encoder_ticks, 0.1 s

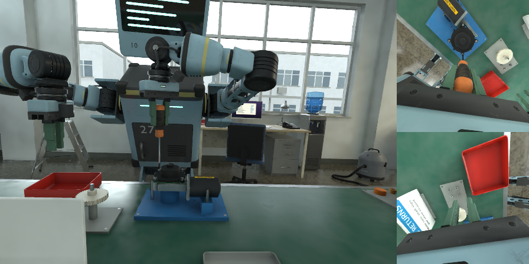R joints 137 55 -95 118 -77 94 -26, 442 -250 187, 1 0 -100, -100 2 -1, 19. L joints 138 18 -81 112 113 -97 -50, 367 20 254, 0 0 -100, 54 -84 -1, 29. Torso joints 375. Base. Camera 995 108 318, -99 5 -15, 5 100 4
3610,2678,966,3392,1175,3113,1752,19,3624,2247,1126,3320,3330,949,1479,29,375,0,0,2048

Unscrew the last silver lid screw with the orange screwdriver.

3611,2678,966,3392,1175,3113,1752,19,3587,2238,1165,3320,3308,912,1167,0,374,0,0,2048
